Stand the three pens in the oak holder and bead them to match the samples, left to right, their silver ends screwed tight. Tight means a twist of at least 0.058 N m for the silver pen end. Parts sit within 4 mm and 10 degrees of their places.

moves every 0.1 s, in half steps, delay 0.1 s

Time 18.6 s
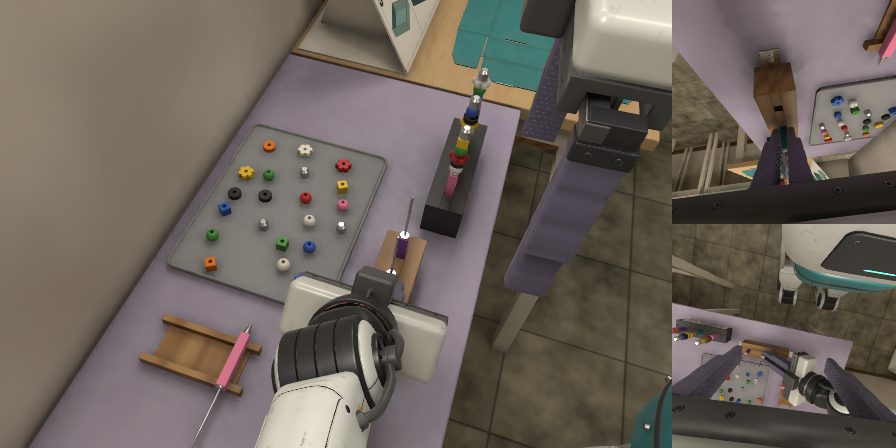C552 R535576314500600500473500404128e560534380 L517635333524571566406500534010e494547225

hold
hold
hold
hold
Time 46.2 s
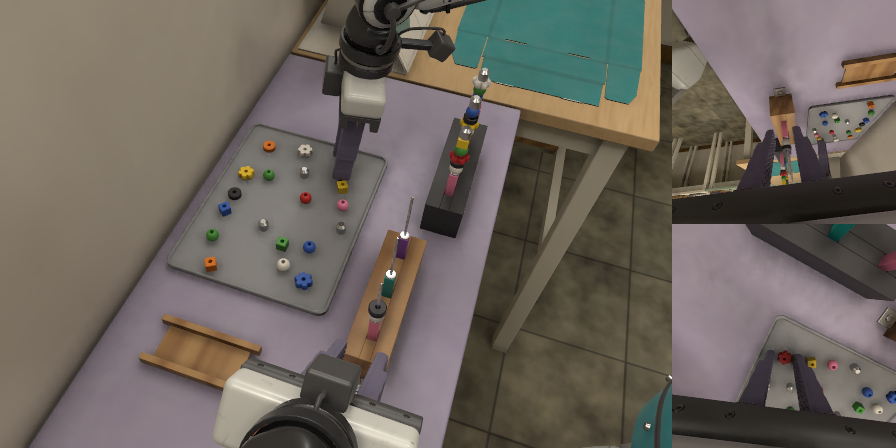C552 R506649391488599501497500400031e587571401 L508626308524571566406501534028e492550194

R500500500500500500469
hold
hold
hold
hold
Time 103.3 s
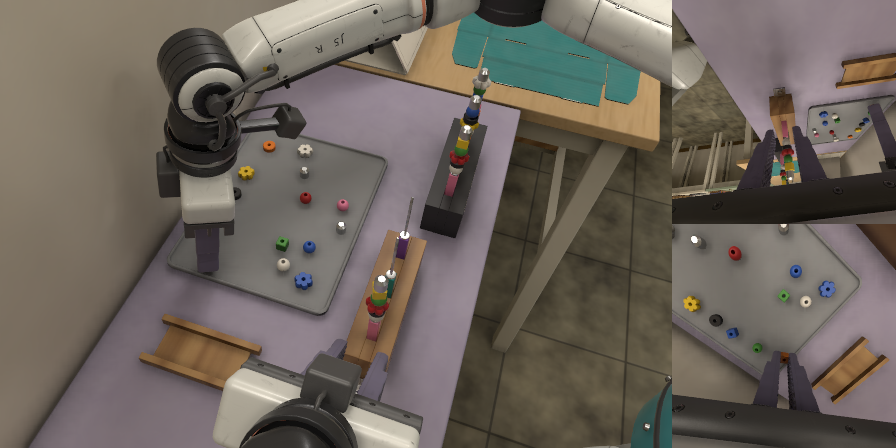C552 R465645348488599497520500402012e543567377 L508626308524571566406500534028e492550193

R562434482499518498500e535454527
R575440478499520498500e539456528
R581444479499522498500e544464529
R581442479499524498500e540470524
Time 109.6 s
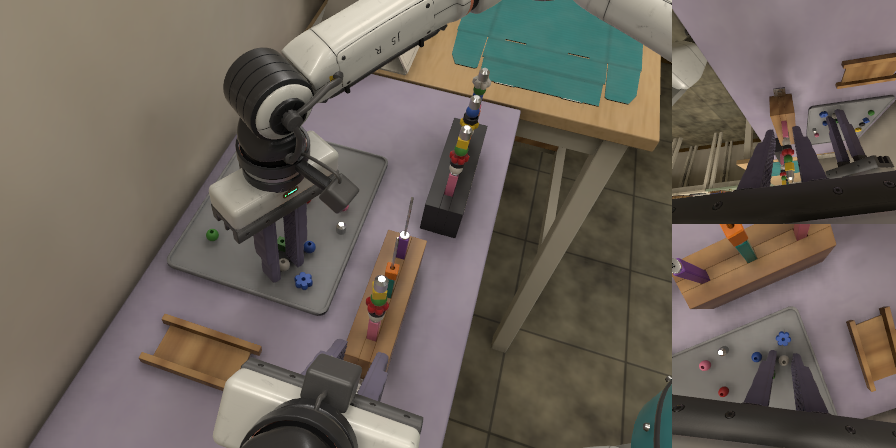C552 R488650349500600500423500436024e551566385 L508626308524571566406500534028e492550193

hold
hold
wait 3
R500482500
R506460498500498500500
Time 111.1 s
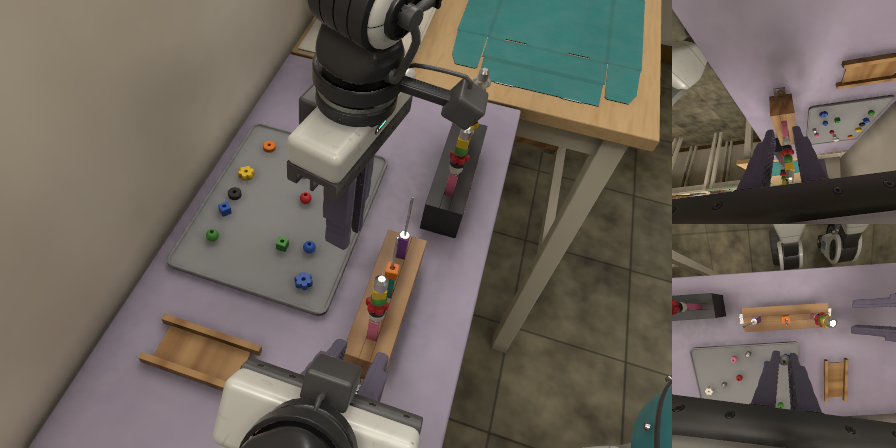C552 R507618339498600500451500413014e563551390 L508626308524571566406501534028e492550194

R547442476499480496500
R530462483499490498500
R516482491499496498500
hold
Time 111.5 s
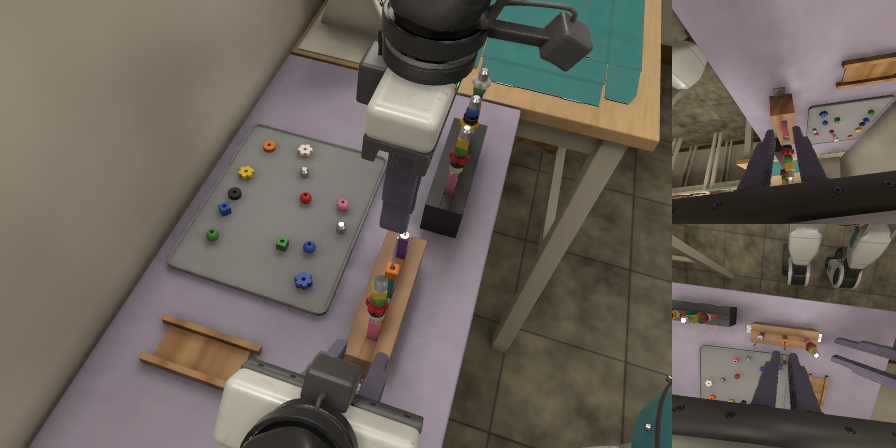C552 R517605334499600500465500406014e566547390 L508626308524571566406501534028e492550193

hold
hold
R498514501
R498528501
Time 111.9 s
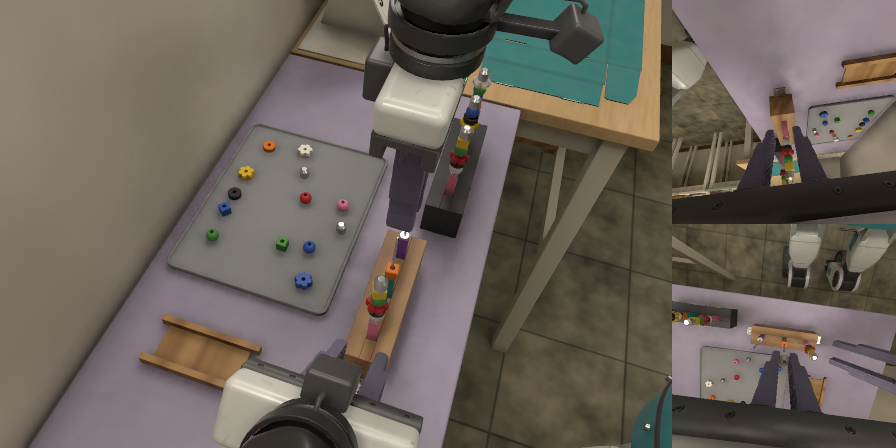C552 R518604334500600500465500406014e566546390 L508626308524571566406500534028e492550194

R498534501
R499536498e499510502
R499534498e501506502
R500530500
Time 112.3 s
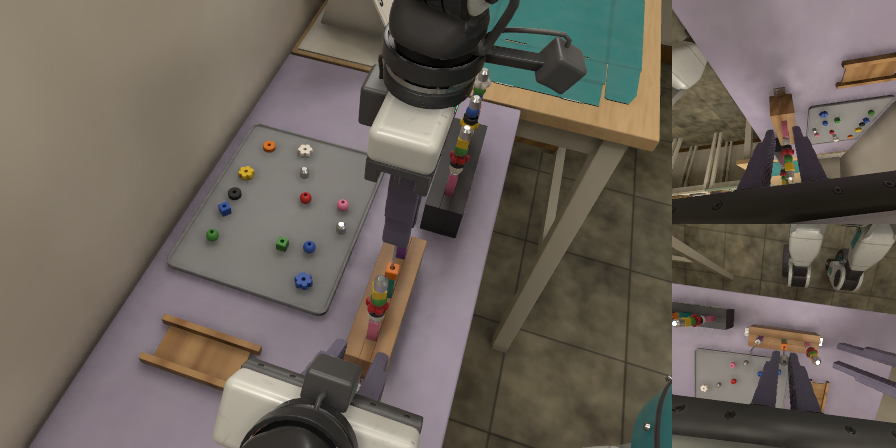C552 R517610333500600500465500406014e566549391 L508626308524571566406500534028e492550194

R501542502
R500554500
R500548500
R500534500
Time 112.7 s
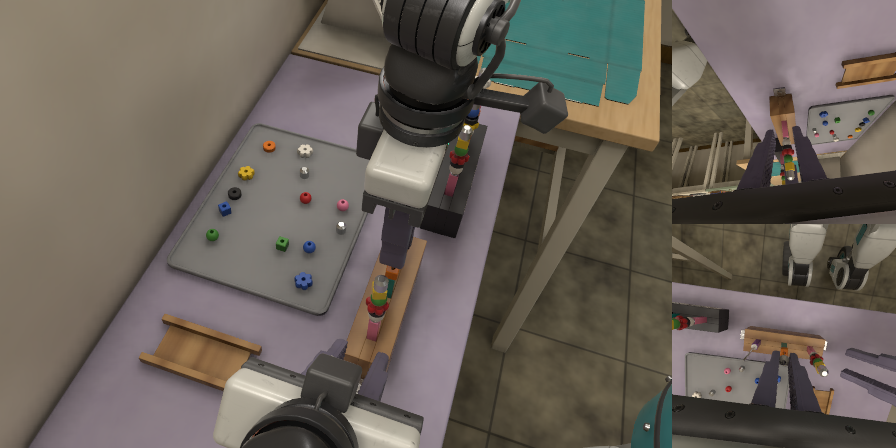C552 R517621333500600500465500406014e565553392 L509626308524571566406500534028e492550194

R500518500
hold
hold
hold
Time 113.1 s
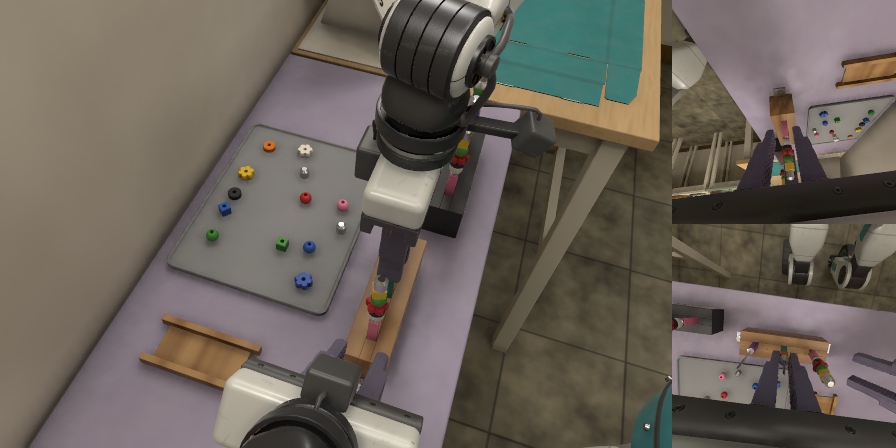C552 R517626333500600500465500406014e565555392 L508626308524571566406500534028e492550194

R500498500500500500514
R500500500500500500510
R500500500
hold
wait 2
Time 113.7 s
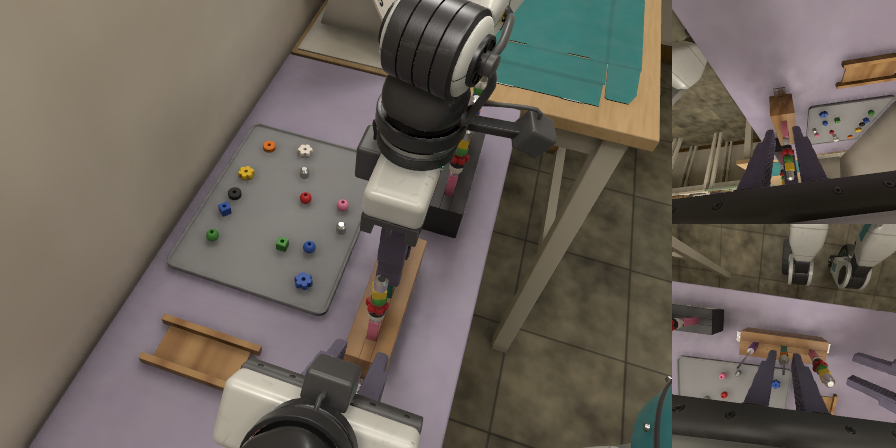C552 R517626333500600500465500406024e565555392 L508626308524571566406500534028e492550193

R492500502
R479500508
R460502520502502499506
R440506536502506501500
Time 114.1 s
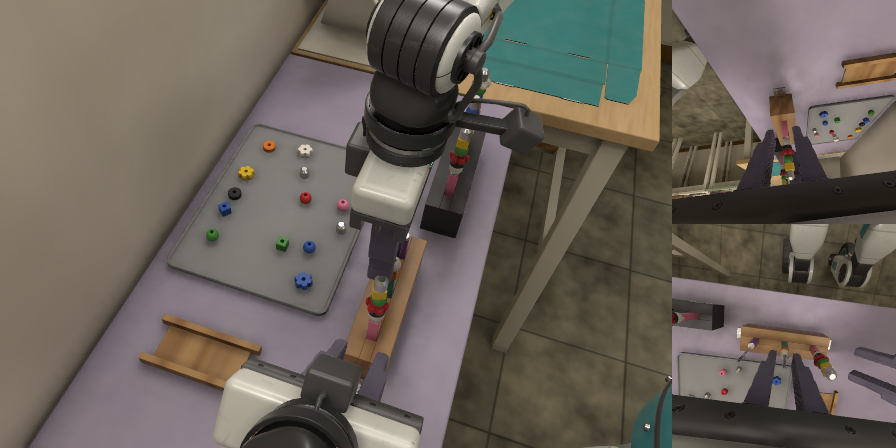C552 R515626334500600500465500406024e564555392 L508626308524571566406500534028e492550193

R432514553504510505500e490500495
R435520571504516507500
R440524582506520507500
R443526583507522509500
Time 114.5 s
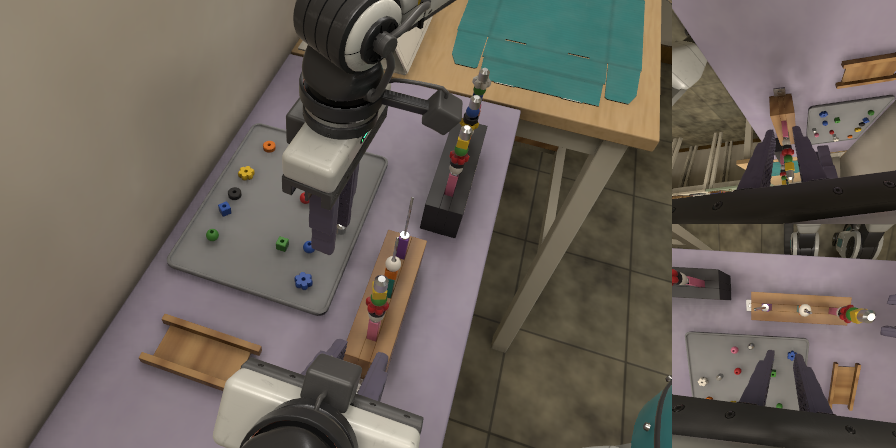C552 R500629348497600503456501410030e562556391 L508626308524571566406500534028e492550194

R443526583507522510500
R443526583507522510500
R443526583507522509500
R443526583505522509500
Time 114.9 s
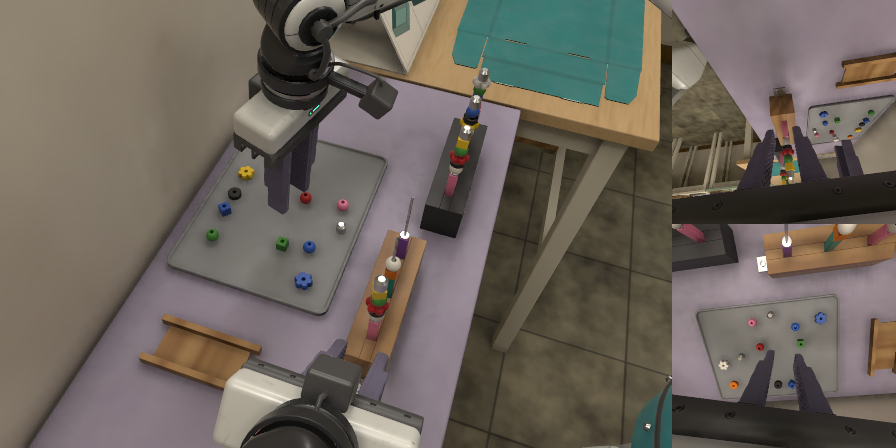C552 R487635366492599508442502419030e561559391 L509626308524571566406500534028e492550194

R444526581505520511500
R445524576505518511500
R454520563504514507500
R468514542504508505500
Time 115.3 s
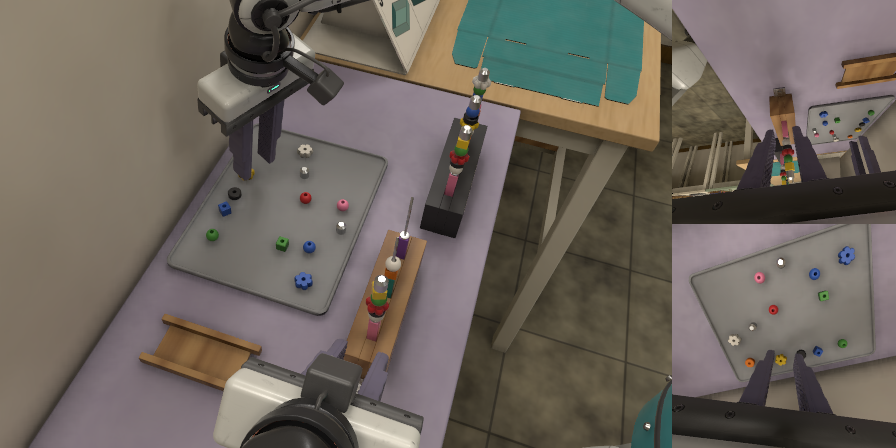C552 R477640382488599512431501427030e558563389 L508626308524571566406500534028e492550194

R482506524503504503500
R492502509
hold
R500500500
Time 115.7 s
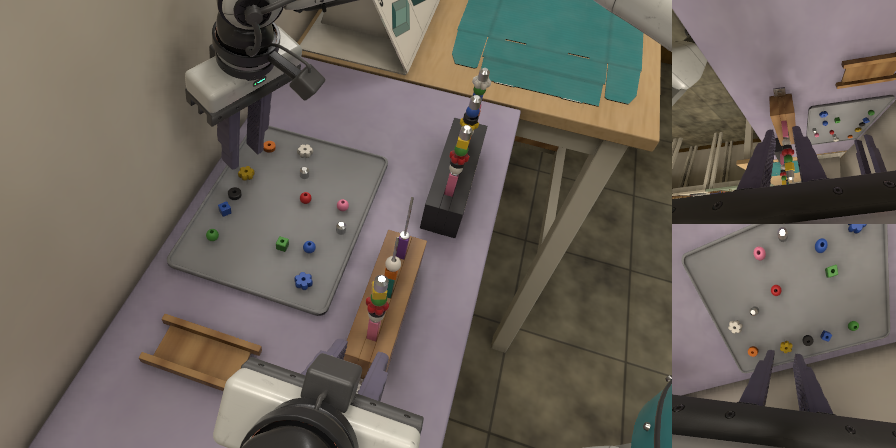C552 R472642388487598514428500430030e555565387 L508626308524571566406500534028e492550194

hold
hold
R498516501500498500500
R498530499500496500500
R498534499
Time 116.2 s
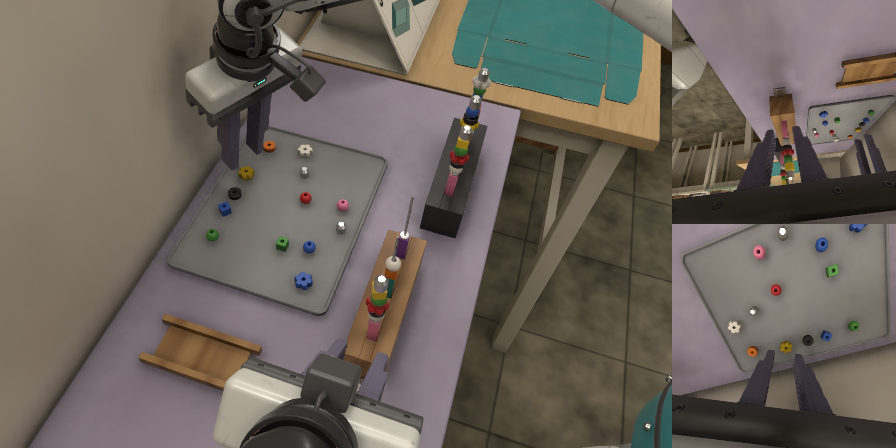C552 R472643388487598514429500430030e555565387 L509626308524571566406500534028e492550194

R498530501
R500518500
hold
hold
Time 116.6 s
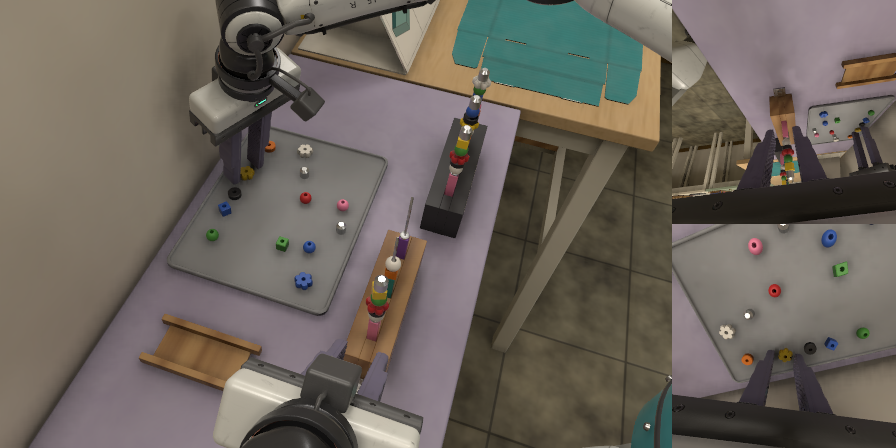C552 R472649388487598514429500429030e554568387 L508626308524571566406501534028e492550194

R500500500500500500470
hold
hold
hold
hold
